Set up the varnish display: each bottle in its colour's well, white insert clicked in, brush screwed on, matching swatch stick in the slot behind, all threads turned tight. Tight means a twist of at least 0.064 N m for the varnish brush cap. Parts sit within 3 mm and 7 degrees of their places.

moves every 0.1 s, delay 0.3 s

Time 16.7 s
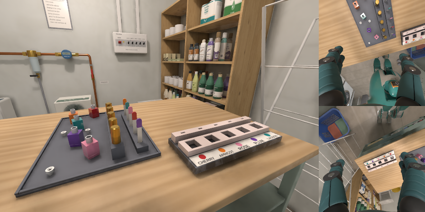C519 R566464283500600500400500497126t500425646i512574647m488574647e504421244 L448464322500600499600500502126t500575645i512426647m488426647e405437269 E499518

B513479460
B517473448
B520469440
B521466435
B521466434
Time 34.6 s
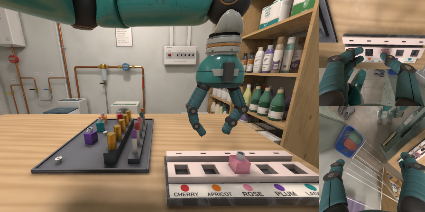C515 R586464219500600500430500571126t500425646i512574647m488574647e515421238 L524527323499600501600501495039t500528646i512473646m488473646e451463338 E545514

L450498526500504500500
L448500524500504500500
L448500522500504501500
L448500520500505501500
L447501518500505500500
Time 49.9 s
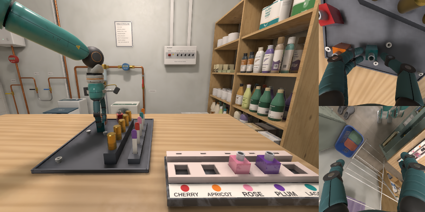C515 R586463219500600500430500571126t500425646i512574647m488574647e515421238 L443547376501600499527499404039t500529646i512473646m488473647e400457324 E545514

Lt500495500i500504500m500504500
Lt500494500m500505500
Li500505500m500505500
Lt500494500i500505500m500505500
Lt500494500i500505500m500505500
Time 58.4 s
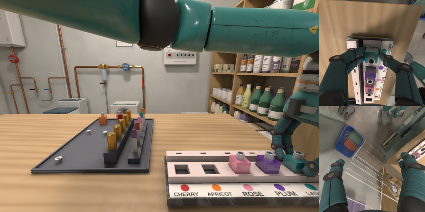C515 R586463219500600500430500571126t500425646i512574647m488574647e515421238 L572543312501600501500501400035t500526646i512474646m488474647e497478319 E545514

hold
L500489501
L498476502i500499500m500499500
L493467506500499500500
L485466510500498500500
L475473519500497500500
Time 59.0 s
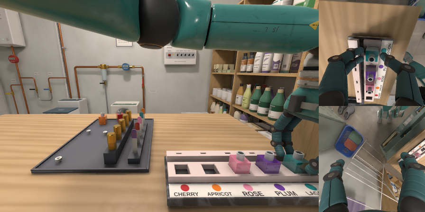C515 R586463219500600500430500571126t500425646i512574647m488574647e515421238 L571536313501600501500501400038t500528646i512473646m488473647e496475319 E545514

L466482526499496500500
L459492531499495501500
L456497533500495501500
L455500534500494500500
L456500533499494500500
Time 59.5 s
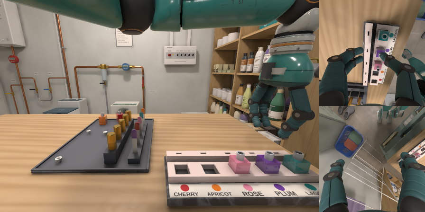C515 R586463219500600500430500571126t500425646i512574647m488574647e515421238 L555526325501600501507501400038t500528646i512473646m488473647e482468329 E545514

L456500534499495500500
L456500534500495501500e458494509
L456500534500495501500e459493506
L456500533499495500500
L456500533499494500500
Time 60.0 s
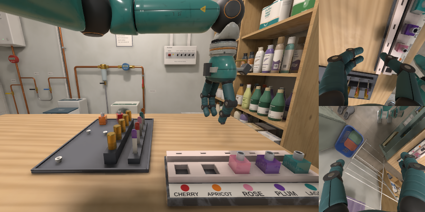C515 R586463219500600500430500571126t500425646i512574647m488574647e516421238 L534526342501600501516501401038t500528646i512473646m488473647e458467337 E545514

L455500534500494501500
L455500534500495501500
L455500534500495500500
L456500533500494500500
L456500533500494500500
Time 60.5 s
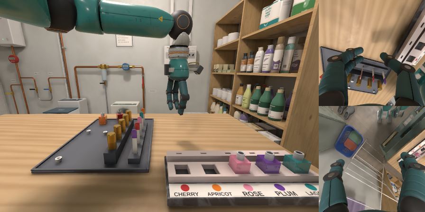C515 R586463219500600500430500571126t500425646i512574647m488574647e516421238 L510526360501600500526500403038t500528646i512473646m488473647e438465338 E545514

L456500533500495500500
L456500533500495500500
L455500533500495501500
L455500534500494501500
L455499534500494500500
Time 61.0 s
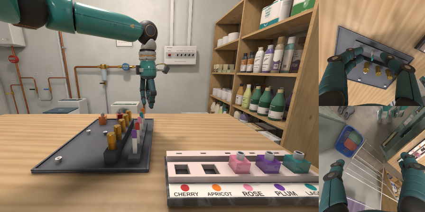C515 R586463219500600500430500571126t500425646i512574647m488574647e516421238 L484526380501600500537499407038t500528646i512473646m488473647e424464336 E545514

L457500532500495500500e496499499
L458503531500495501500e500501500
L463508528500495501500e505506502
L473517520
L484521512501498500500
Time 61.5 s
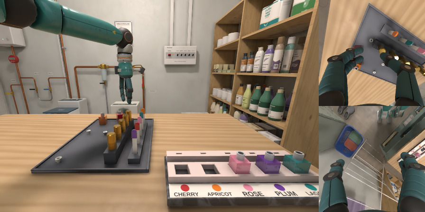C515 R586463219500600500430500571126t500425646i512574647m488574647e515421238 L463526396501600499545498411038t500528646i512473646m488473647e420464335 E545514

L492523505
L497518502
L500510501
hold
hold
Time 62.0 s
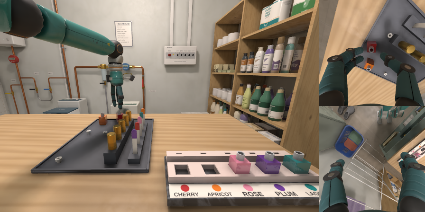C515 R586464219500600500430500571126t500425646i512574647m488574647e515421238 L455537402501600499548498412038t500528646i512473646m488473647e422469336 E545514

L500500499
hold
hold
L501507501500501500500
L501514501
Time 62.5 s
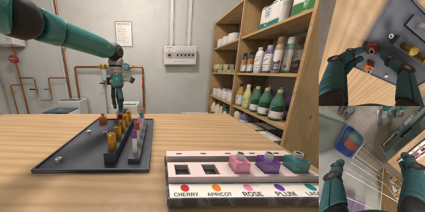C515 R586463219500600500430500571126t500425646i512574647m488574647e515421238 L455538402501600499548499413038t500528646i512473646m488473647e422469336 E545514

L501518500500501501500
L500518500
L500516500
L500512500
hold
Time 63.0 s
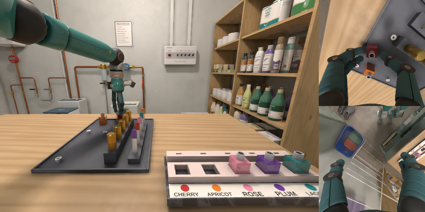C515 R586464219500600500430500571126t500425646i512574647m488574647e515421238 L455544402500600499547499412038t500528646i512473646m488473647e424473336 E545514

L500502500
hold
Lt500494500i500505500m500505500
hold
Lt500494500m500505500
Lt500494500i500505500m500505500
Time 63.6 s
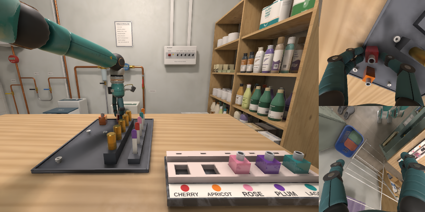C515 R586464219500600500430500571126t500425646i512574647m488574647e515421238 L455548402500600499547499412034t500526646i512474646m488474647e424474336 E545514

Lt500494500i500505500m500505500
Lt500499499i500505500m500505500
Lt500496498i500502499m500502499
Lt500491496i500506498m500506498
Lt500485495i500508497m500508497
Lt500485495i500509497m500509497
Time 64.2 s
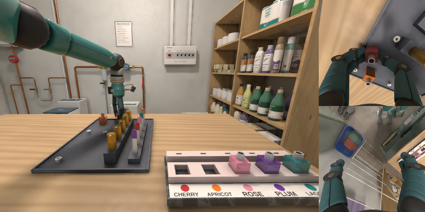C515 R586464219500600500430500571126t500425646i512574647m488574647e515421238 L455548402500600499547499412025t500522646i512479647m488479647e424474336 E545514

L500496500i500510497m500510497
L500490500
L500484500
L500480500
L500480500
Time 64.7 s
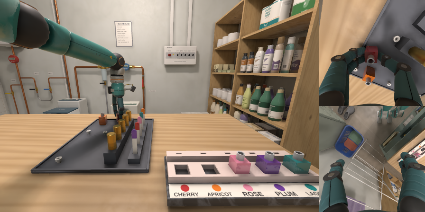C515 R586463219500600500430500571126t500425646i512574647m488574647e515421238 L455546402500600499547499412023t500519645i512479647m488479647e424473336 E545514

L500483500
L500487500
hold
hold
hold
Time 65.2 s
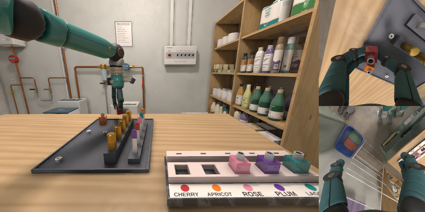C515 R586464219500600500430500571126t500425646i512574647m488574647e515421238 L455536402500600499547499412023t500519645i512479647m488479647e423469336 E545514

L501488500
L502476497500499500500
L507468490501496499500
L513469481501494499500
L520477470501490499500
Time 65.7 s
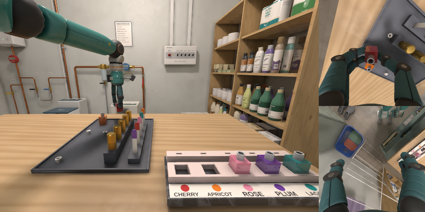C515 R586463219500600500430500571126t500425646i512574647m488574647e515421238 L456531402500600500548499412023t500519645i512479647m488479647e422467335 E545514

L525488461501486498500
L528496456501485498500
L530499454501484497500
L531500453501484497500
L530500453500484497500e495492496
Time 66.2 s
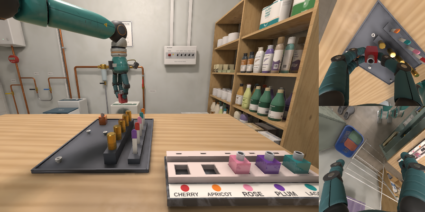C515 R586464219500600500430500571126t500425646i512574647m488574647e515421238 L468521383502600503566501425023t500519645i512479647m488479647e412459331 E545514

L530501454500484497500e499493498
L531501453500483497500
L531500454500483497500
L530500454500484497500
L530500453500484497500t500488496i500511496m500511496
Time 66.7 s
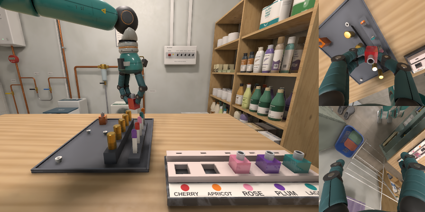C515 R586463219500600500430500571126t500425646i512574647m488574647e515421238 L482521360505600506584499446023t500519645i512479647m488479647e409455329 E545514

L530500454500484497500
L530501454500484497500
L530501454500484497500e529502510
L529502454500484496500
L528505457499485496500
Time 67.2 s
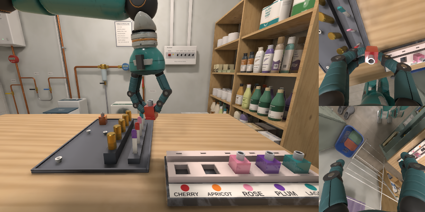C515 R586463219500600500430500571126t500425646i512574647m488574647e515421238 L499522332508599509597495475023t500520646i512479646m488480646e418458333 E545514

L522514465499488498500
L516520475500491498500
L510524484500494499500
L505524492499497499500
L502521497
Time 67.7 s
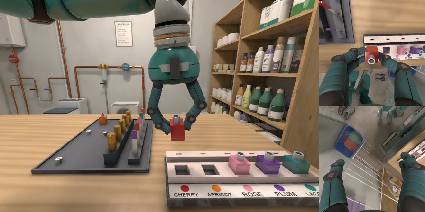C515 R586464219500600500430500571126t500425646i512574647m488574647e515421238 L511529314510599512599490497023t500520646i512480646m488480646e436463337 E545514

L500517499
L500509500
L500503500
hold
hold
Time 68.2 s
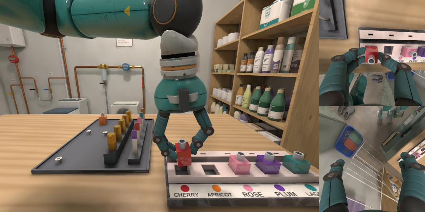C515 R586464219500600500430500571126t500425646i512574647m488574647e515421238 L512537312510599511599490499023t500520646i512480646m488480646e439468338 E545514

L499503499501499500500
L499507498
L499508498
L499506499500500501500
L499503499
L498502498
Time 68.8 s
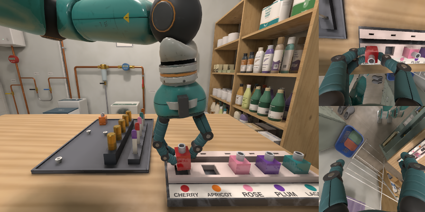C515 R586464219500600500430500571126t500425646i512574647m488574647e515421238 L511540312510599512599490500023t500520646i512480646m488480646e439470338 E545514

L498502497
L498502498499500501500
L500503500497500503500
L501505502495500506500
L502506503494500507500
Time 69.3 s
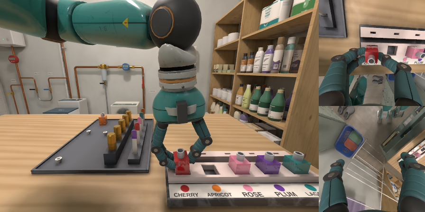C515 R586464219500600500430500572126t500425646i512574647m488574647e515421238 L511541311509599511600491500023t500520646i512480646m488480646e439471338 E545514

L502506503494500506500
L501505503495500505500
L501504502496500503500e505499500
hold
hold
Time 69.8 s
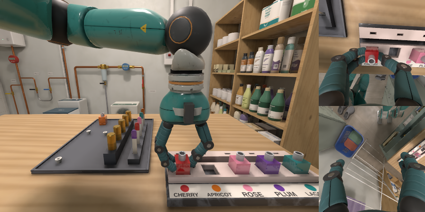C515 R586464219500600500430500571126t500425646i512574647m488574647e515421238 L511543312499600502600501500023t500520646i512480646m488480646e443472338 E545514

hold
L500501500t500493498i500505499m500505499
L500501500500500501500t500501500i500501500m500501500
Lt500502500i500499500m500499500
Lt500503500i500497500m500497500
Lt500503500i500496500m500496500
Lt500506500i500494500m500494500
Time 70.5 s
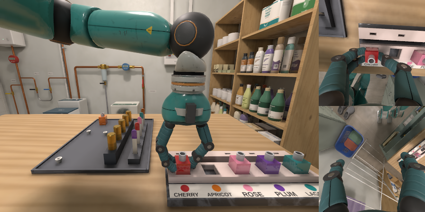C515 R586464219500600500430500571126t500425646i512574647m488574647e515421238 L512544312497600500600503500025t500522646i512479646m488479646e444472338 E545514

Li500497500m500497500
Lt500503500m500498500
hold
L500500500
hold
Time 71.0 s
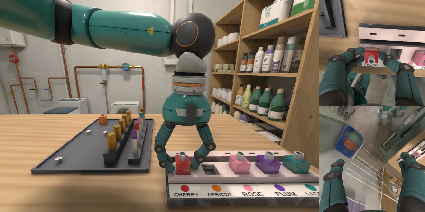C515 R586464219500600500430500571126t500425646i512574647m488574647e515421238 L512544312497600500600503500036t500527646i512474646m488474646e444472338 E545514

hold
L499488500
L498476502t500501499i500499500m500499500
L495467507
L489466512500499500500t500501500
L480471522
L472481531500499500500
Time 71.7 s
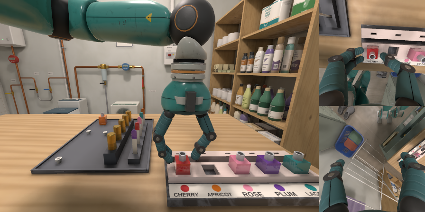C515 R586464219500600500430500572126t500425646i512574647m488574647e515421238 L510535314497600501600503500038t500528645i512473646m488473646e442467338 E545514

L466490538
L464497540500499500500
L462500541500499500500
L462500542500499500500
L463500541500499500500
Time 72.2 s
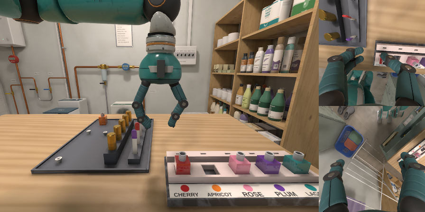C515 R586464219500600500430500571126t500425646i512574647m488574647e515421238 L496526330498600500600502502039t500529646i512473646m488473646e422460335 E545514

L463500541500499500500
L463500541
L462500541501498500500
L462500541
L462499542500499500500
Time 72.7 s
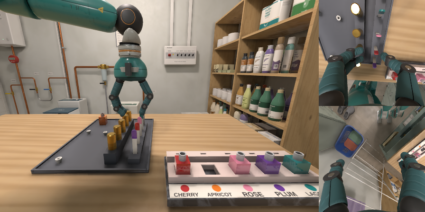C515 R586464219500600500430500571126t500425646i512574647m488574647e515421238 L476526352499600500600501503039t500529646i512473646m488473646e407457328 E545514

L462500541500499500500
L462500541
L463500540501499500500e500499501
L464500540500499500500
L465503538500499500500
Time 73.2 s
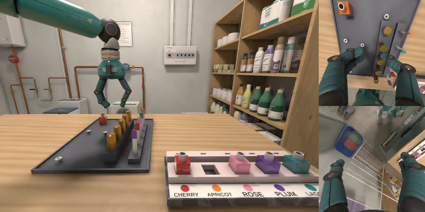C515 R586464219500600500430500571126t500425646i512574647m488574647e515421238 L456526375500600499600500506039t500529646i512473646m488473646e402456325 E545514

L468509534500499500500
L477516525501499500500
L487522515
L494522506
L498518502
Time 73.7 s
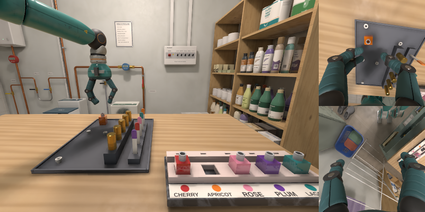C515 R586464219500600500430500571126t500425646i512574647m488574647e515421238 L440530393501600499600499508039t500529646i512473646m488473646e406459328 E545514

L500510500
hold
L500500500
hold
L500502500
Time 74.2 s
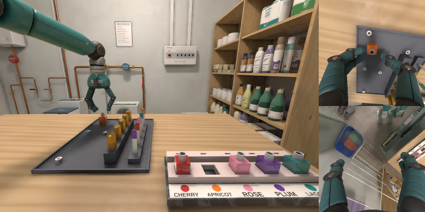C515 R586464219500600500430500571126t500425646i512574647m488574647e515421238 L438537395501600500600499508039t500529646i512473646m488473646e407462329 E545514

L501507499
L501514499499499501500
L500518499
L500519500500500500500
L500516500
L500512500
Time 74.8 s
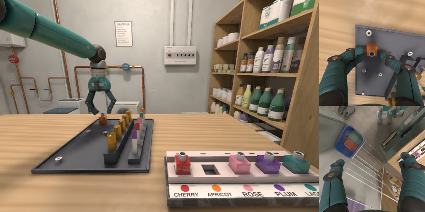C515 R586464219500600500430500571126t500425646i512574647m488574647e515421238 L439543395500600499600500509039t500529646i512473646m488473646e408465330 E545514

L500506500
hold
hold
Lt500495500i500504500m500504500
Lm500505500
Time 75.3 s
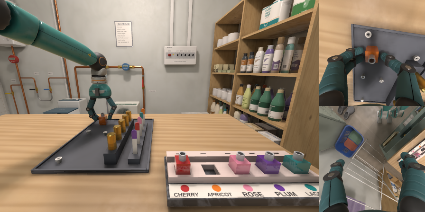C515 R586464219500600500430500571126t500425646i512574647m488574647e515421238 L439548395500600499600500509039t500529646i512473646m488473646e409467330 E545514

Lt500494500i500505500
Lt500494500i500504500m500505500
Lt500495500i500504500m500505500
Lt500494500i500504500m500505500
Lt500498499i500501500m500501500
Lt500494498i500503499m500504499
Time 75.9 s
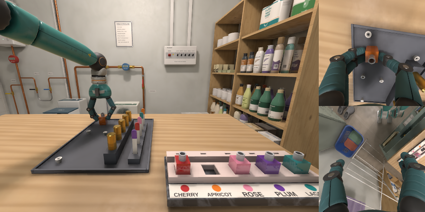C515 R586464219500600500430500571126t500425646i512574647m488574647e515421238 L439548395500600499600500509026t500522646i512478646m488478647e409467330 E545514

Lt500489495i500507497m500508497
Lt500486494i500510496m500510496
L500499500t500487495i500510497
L500494500m500511496
L500487500m500511497
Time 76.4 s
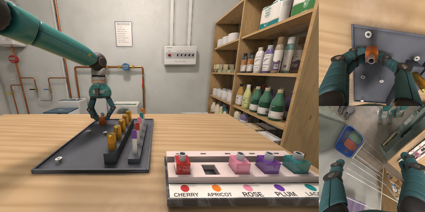C515 R586464219500600500430500571126t500425646i512574647m488574647e515421238 L439548395500600499600500509023t500519645i512479646m488480646e409467330 E545514

L500482500
L500479500
L501481500
L500484500
L500491500
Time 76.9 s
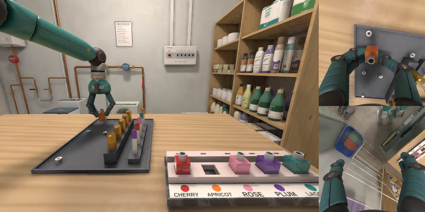C515 R586464219500600500430500571126t500425646i512574647m488574647e515421238 L439540395500600499600500509023t500519645i512479646m488480646e407464329 E545514

hold
L500500500
hold
L500498500
L501489500
L502478498500501500500
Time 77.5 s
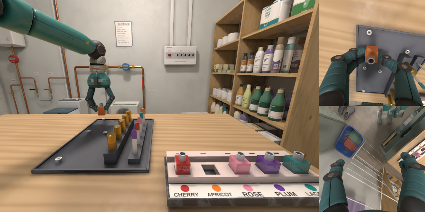C515 R586464219500600500430500571126t500425646i512574647m488574647e515421238 L439536395500600499600500509023t500519645i512479646m488480646e407462329 E545514

L508471492500504500500
L515469486501508499500
L524476479501512499500
L530487472501516499500
L534495469501518499500
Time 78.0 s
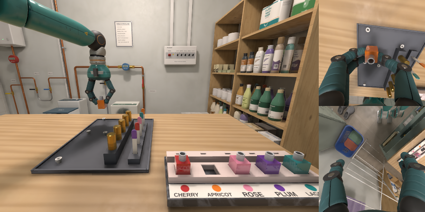C515 R586464219500600500430500572126t500425646i512574647m488574647e515421238 L442525392501600500600499502023t500519645i512479646m488480646e405458327 E545514

L534499469501518498500
L534500469501518498500
L534500468502519499500
L535500468502519499500
L535500468502518499500e505497503
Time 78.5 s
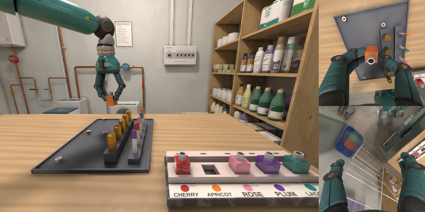C515 R586464219500600500430500571126t500425646i512574647m488574647e515421238 L461522374503600503595498468023t500519645i512479646m488480646e402455324 E545514

L534501468502518499500
L535500468502518499500
L534502468501519500500
L534500469502518499500
L534500469502518499500
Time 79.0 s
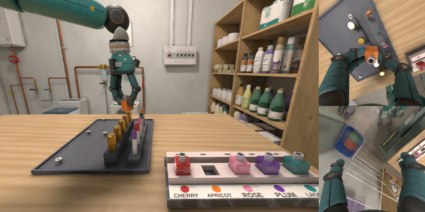C515 R586464219500600500430500572126t500425646i512574647m488574647e515421238 L477522358506600506580499440023t500519645i512479646m488480646e405455326 E545514

L534500468502518500500
L534500468503518500500
L534501468503518499500e527504511
L534501468502518500500
L534500468503518500500
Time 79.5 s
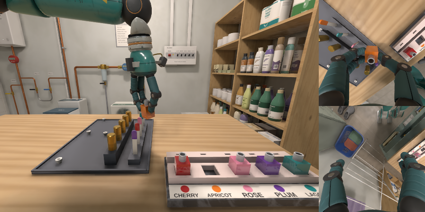C515 R586464219500600500430500571126t500425646i512574647m488574647e515421238 L497522339509599509553503415023t500519645i512479646m488480646e416459332 E545514

L535499468503518500500
L533501468503518500500
L534503468503518500500
L532507469503517500500
L526515475503514501500
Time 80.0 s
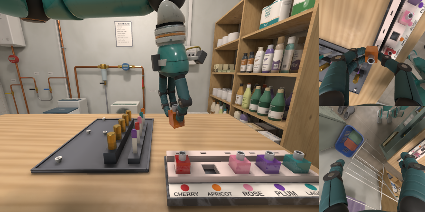C515 R586463219500600500430500572126t500425646i512574647m488574647e515421238 L513522324511599510525507403023t500519645i512479646m488480646e434461337 E545514

L519521481502510501500e527510500
L512523489501506500500
L506522494501504499500
L502521498
L501516499
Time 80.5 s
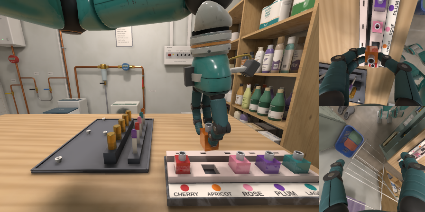C515 R586463219500600500430500572126t500425646i512574647m488574647e515421238 L525530312513598512502512401023t500519645i512479646m488480647e451467338 E545514

L500509500
L499503500
hold
hold
L500503501
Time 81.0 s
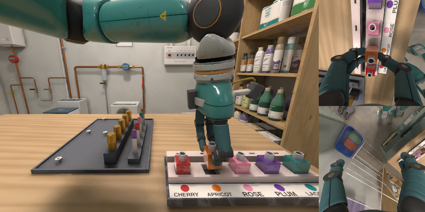C515 R586464219500600500430500571126t500425646i512574647m488574647e515421238 L526537311514598513500513401023t500519645i512479646m488480647e452471338 E545514

L500506501501500501500
L500507501
L500505500
L498503499
L498501498
